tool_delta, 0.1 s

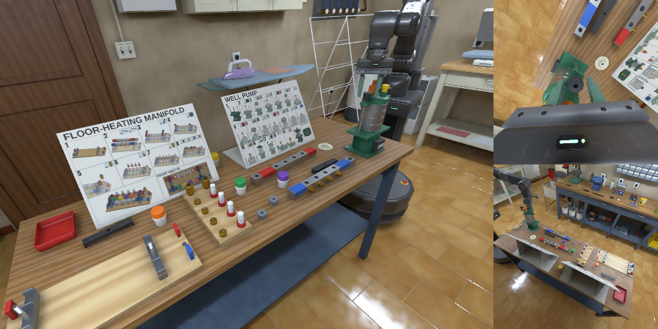R 445 255 891, 0 100 0, -95 0 32, 43. Base. Camera 1297, -2 52 85, 100 4 0

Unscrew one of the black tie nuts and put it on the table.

R500500500500500555500
